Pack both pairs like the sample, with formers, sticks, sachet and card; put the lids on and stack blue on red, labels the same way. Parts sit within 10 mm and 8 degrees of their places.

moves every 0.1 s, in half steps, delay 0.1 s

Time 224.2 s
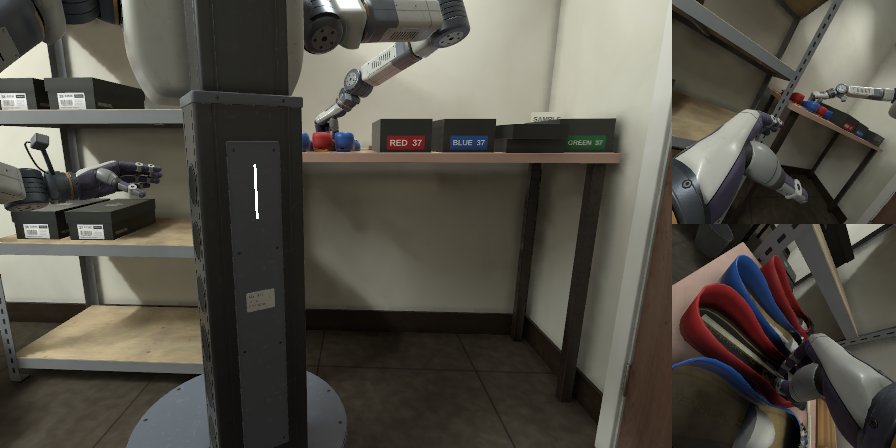C513 R491505575502595531402495520000t515537624i516555625m507545563r490542556l478542551e567430503 L393524463595523520511534407096t515512623i521394624m504394625r487393622l472396602e364497356

Rt501505499i501496499
Rt500501500i500499500
Rt500498500i500502500
Rt500496500i499503500
hold
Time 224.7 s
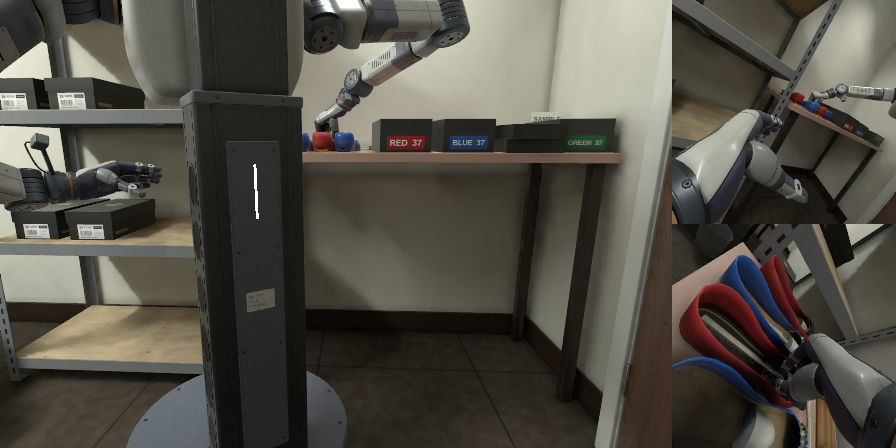C513 R490505575502595531402495520000t515537624i516555625m507545563r490542556l478542551e567430503 L393524463595523520511534407096t515512623i521394624m504394625r487393622l472396602e364497356

hold
Rt500496500i499504500
Ri499505500
Rt500495500i499506500
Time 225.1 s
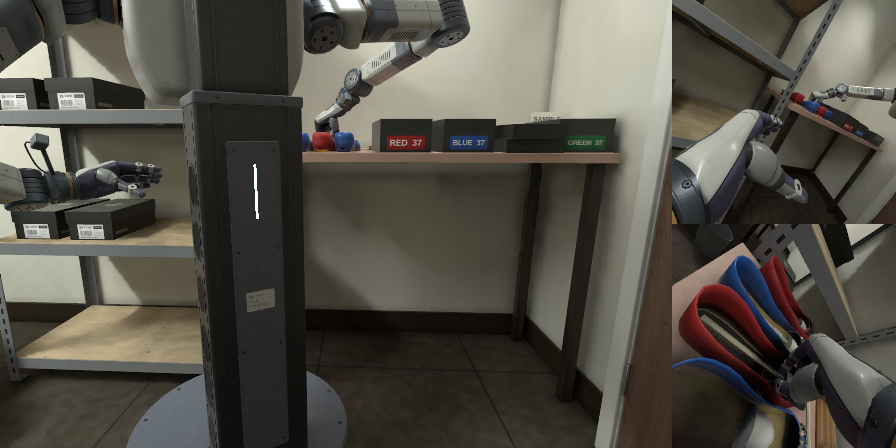C513 R490504575502595531402495520000t515536623i516555624m507545563r490542556l478542551e567430503 L393524463595523520511534407096t515512623i521394624m504394625r487393622l472396602e364497356

Rt500494501i499507501
R500492500
R501470498t501493502i499508502
R500454500e506498485
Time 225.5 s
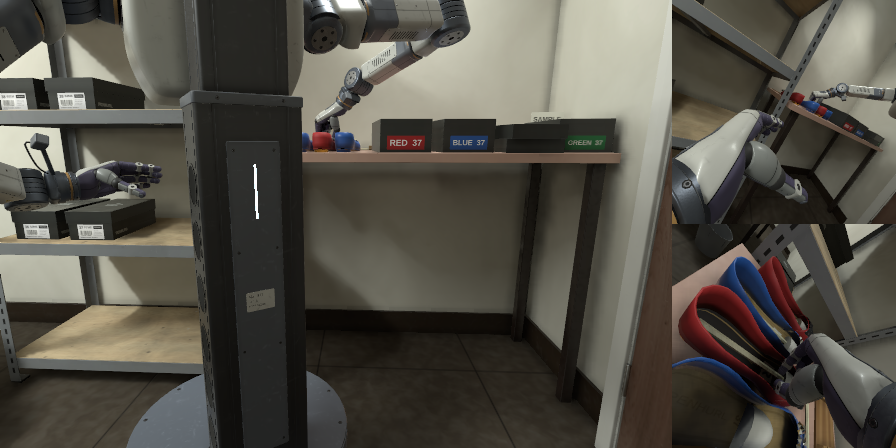C513 R491503575502595531402495521004t515533624i516559625m507545563r490542556l478542551e567430502 L393524463595523520511534407096t515512623i521394624m504394625r487393622l472396602e364497356

R500450500t500500501i499501500m500500502r500499501l500499501
R498464499t500503500i500499500m500501504r500497503
R500482500i500498500m500499505r500499506l501498505
Rm500498508r500499505l501499504
